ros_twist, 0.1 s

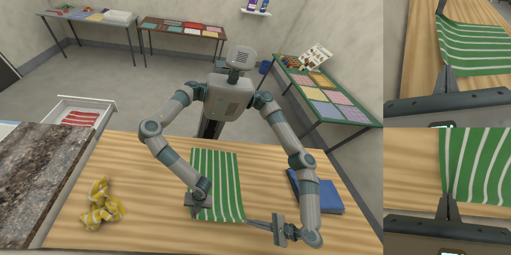R 733 -145 881, 26 0 -96, 1 100 1, 3. L 741 158 878, -21 -70 -68, -97 4 26, 2. Base. Camera 856 -241 1752, -63 3 -77, -8 99 11

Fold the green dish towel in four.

right_twist: {linear: {x: 0.015, y: -0.001, z: -0.009}, angular: {x: -0.02, y: 0.09, z: 0.00}}
right_gripper: {position: 0.005}
left_twist: {linear: {x: 0.019, y: -0.002, z: -0.014}, angular: {x: 0.05, y: 0.42, z: 0.46}}
left_gripper: {position: 0.000}
cmd_vel: {linear: {x: 0.000, y: 0.000}, angular: {z: 0.00}}
